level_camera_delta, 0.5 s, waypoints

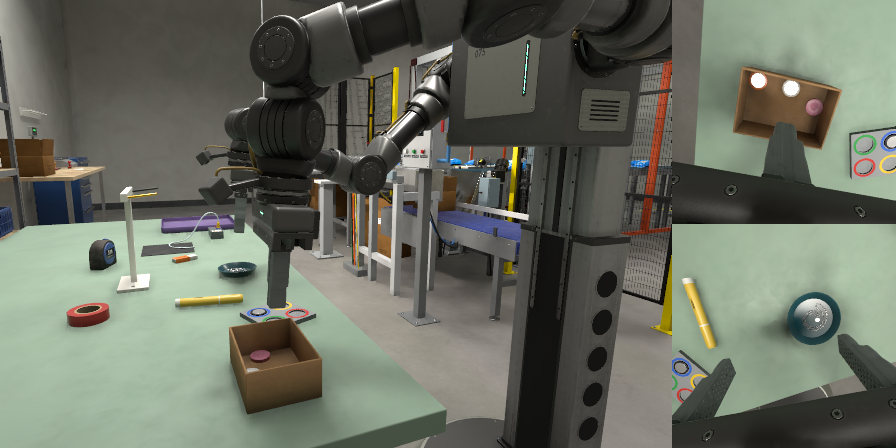R -212 160 887, -10 100 -2, -23 0 97, 110. L -74 184 490, -7 100 -3, -38 0 93, 0. Camera 293, 0 18 98, 100 -1 0

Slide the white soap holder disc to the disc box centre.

R500500500 L465583491499500502500
